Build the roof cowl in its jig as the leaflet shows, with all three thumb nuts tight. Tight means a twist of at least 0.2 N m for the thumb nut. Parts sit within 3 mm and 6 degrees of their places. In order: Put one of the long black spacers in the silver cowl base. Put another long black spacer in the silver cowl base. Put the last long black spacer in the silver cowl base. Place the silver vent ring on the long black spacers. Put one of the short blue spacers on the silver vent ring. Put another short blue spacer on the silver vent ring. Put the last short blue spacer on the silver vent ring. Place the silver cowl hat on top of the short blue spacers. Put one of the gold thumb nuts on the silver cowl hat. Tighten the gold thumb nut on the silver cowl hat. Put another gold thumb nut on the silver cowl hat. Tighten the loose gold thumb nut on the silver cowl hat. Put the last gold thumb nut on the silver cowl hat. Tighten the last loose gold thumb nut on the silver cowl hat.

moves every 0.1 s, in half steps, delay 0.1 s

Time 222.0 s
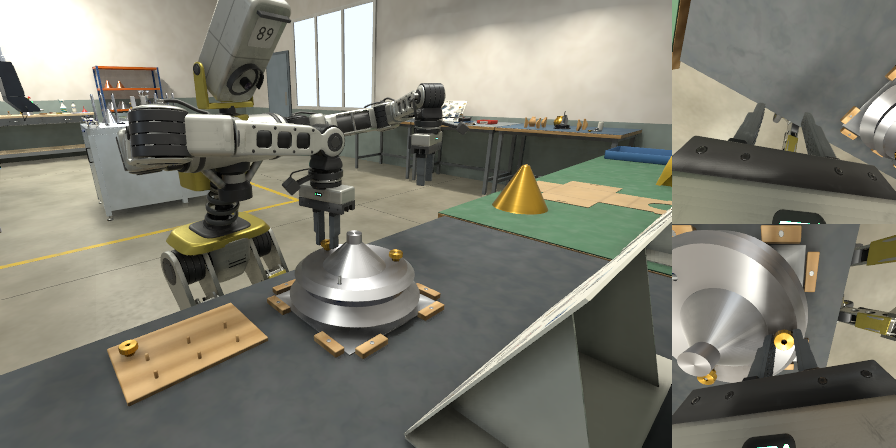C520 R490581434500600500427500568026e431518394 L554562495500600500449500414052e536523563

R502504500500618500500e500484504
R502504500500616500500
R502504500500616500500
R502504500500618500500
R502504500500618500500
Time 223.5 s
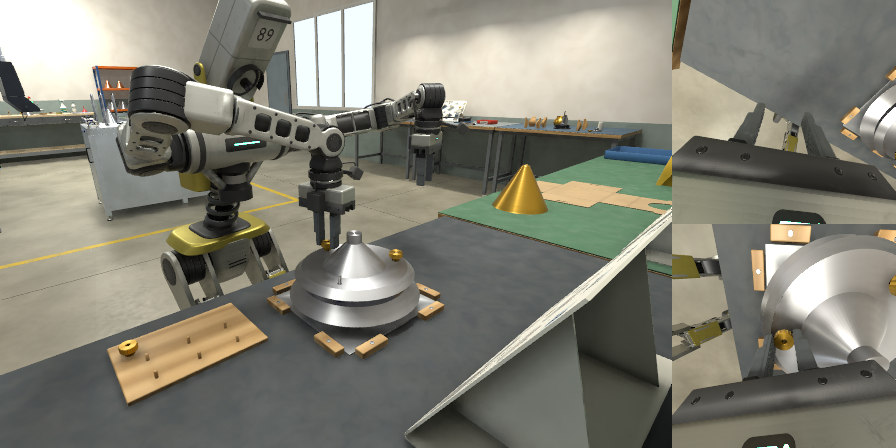C520 R491581434500600500581500442026e431506398 L555562495500600500449500414052e536524563

hold
R500504498500502502514
R500504498500502502507
hold
hold
R500500502500474498500
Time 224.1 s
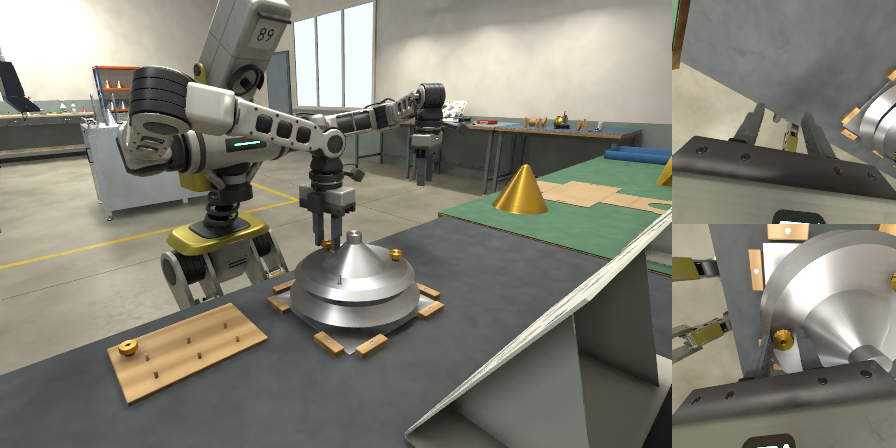C520 R491581434499600500580501441033e431506398 L555562495500600500449500414052e536524563

R500500502500426498500
R500500500500392500500
R500500498498382500500e501514494
R500498500500382500500
R500500500500380500500
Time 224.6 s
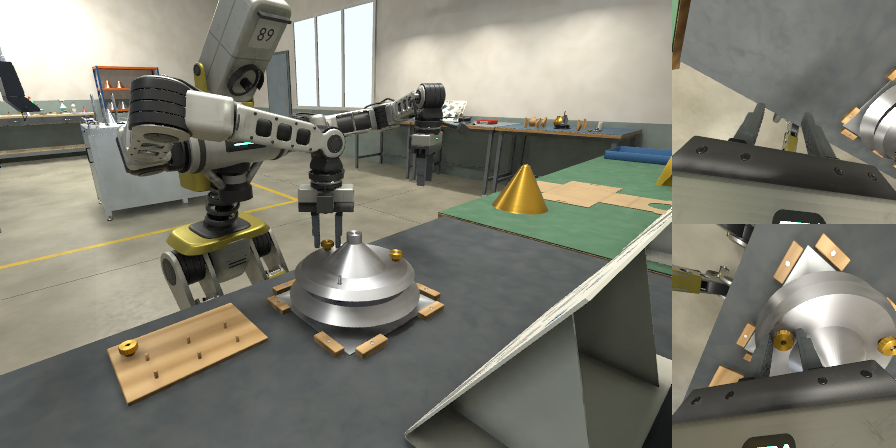C520 R491581434500600500600500506033e431509397 L555562495500600500449500414052e536523563

R500500500500380500500
R500500500500380500500
R500500500500382500500
R500500500500382500500e502510498
R500500500500380500500
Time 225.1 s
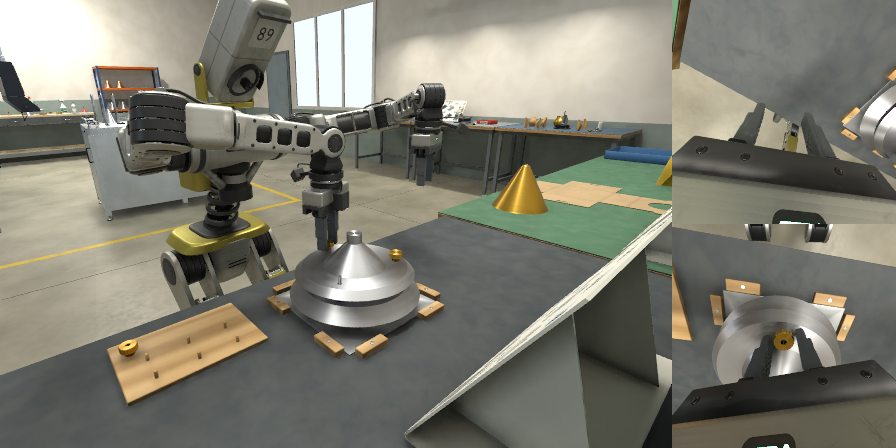C520 R490581434500600500539500592033e431515395 L555562495500600500449500414052e536523563

R500498500500380500500
R500500500500382500500
R500500500500382500500
R500500500500380500500
R500500500500380500500
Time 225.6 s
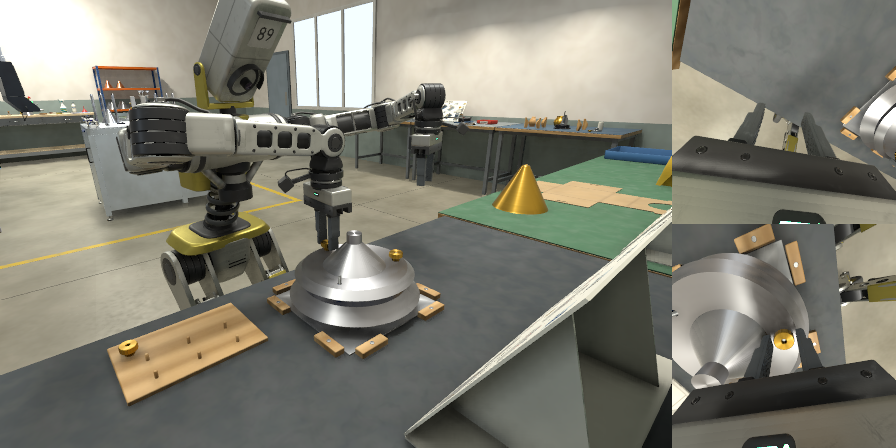C520 R491581434500600500434500575033e431518394 L555562495500600500449500414052e536523563

R500500500500380500500e498506498
R500500500500380500500
R500498500500382500500
R500500500500382500500
R500500500500380500500
